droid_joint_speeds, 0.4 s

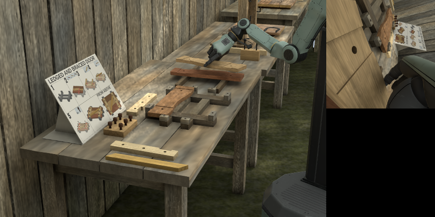R joints 95 20 91 45 -84 -110, 180 -612 110, 10 -61 -79, 99 15 1, 59, tips 20 5 149, 20 112 151, 8 54 76, -14 51 67. Torso joints 670. Base. Camera 2256 1098 870, -66 -66 -36, -71 71 -1

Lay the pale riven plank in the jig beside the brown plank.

[-0.60, -0.43, 0.57, -0.65, 0.59, 1.01, 0.62, 0.000, 0.000, 0.000, 0.000, 0.000, 0.000, 0.000, 0.000, 0.000, 0.000, 0.000, 0.000, 0.000, 0.000, 0.000, 0.000]
